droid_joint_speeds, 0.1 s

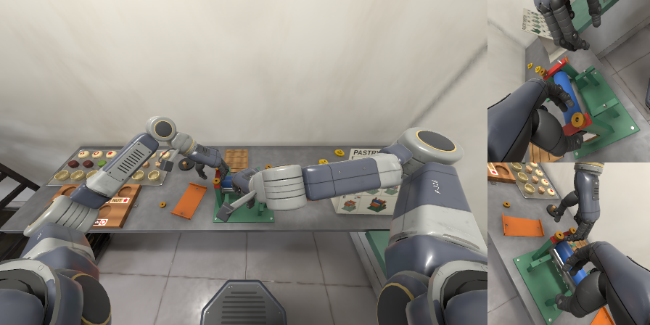R joints 25 90 -87 127 55 -82 73, 360 -1 1091, 3 -2 -100, 86 50 1, 38, tips 15 20 124, 24 72 125, 6 73 125, -10 40 66, -21 39 60. L joints 44 66 -70 91 91 -83 -47, 469 111 1053, 2 0 -100, -4 100 0, 44, tips 15 -17 124, 23 -76 125, 6 -76 126, -10 -40 66, -21 -39 59. Torso joints 668. Base. Head 0 48. Camera 113 0 1527, 67 0 -75, 0 -100 0

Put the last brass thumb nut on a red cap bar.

[0.00, 0.00, 0.00, 0.00, 0.00, 0.00, 0.00, 0.61, 0.000, 0.000, 0.000, 0.000, 0.000, 0.000, 0.000, 0.000, 0.000, 0.000, 0.000, 0.000, 0.000, 0.000, 0.000, 0.72, -0.34, -0.12, 0.35, -0.48, 0.19, 0.60, 0.53, 0.000, 0.000, 0.000, 0.000, 0.000, 0.000, 0.000, 0.000, 0.000, 0.000, 0.000, 0.000, 0.000, 0.000, 0.000, -0.001, 0.000, 0.000, 0.00, 0.00, 0.00]
